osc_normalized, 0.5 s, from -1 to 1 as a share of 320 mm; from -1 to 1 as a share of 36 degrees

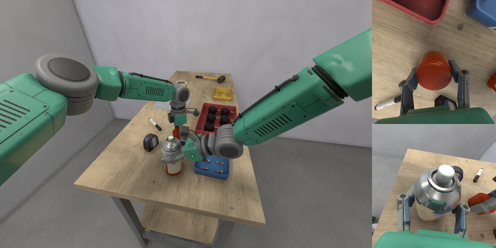R 462 125 992, 15 85 -50, 99 -17 0, 66. L 642 126 924, 0 0 -100, -87 -50 0, 63. Base. Camera 132 15 1366, 80 12 -59, 15 -99 0

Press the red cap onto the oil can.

[0.000, 0.000, 0.000, 0.000, 0.000, 0.000, 0.23, -0.026, -0.002, 0.118, 0.002, -0.006, -0.086, -0.03, 0.000, 0.000, 0.000]
